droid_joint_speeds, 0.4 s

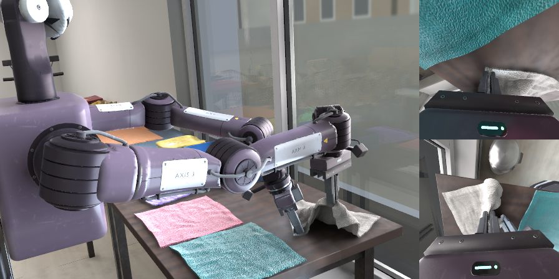R joints 75 -7 4 22 -52 -97 -47, 701 -105 106, 4 0 -100, -97 -23 -4, 4. L joints 89 4 -103 59 -60 -3 114, 636 -46 18, 30 -18 -94, 53 85 0, 4. Torso joints 652. Base. Camera -5 -877 544, 42 87 -25, 89 -45 -8

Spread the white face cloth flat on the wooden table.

[0.00, 0.00, 0.00, 0.00, 0.00, 0.00, 0.00, 1.00, 0.03, 0.11, 0.00, 0.09, 0.01, 0.05, -0.12, 0.98, 0.000, 0.000, 0.000, 0.000]
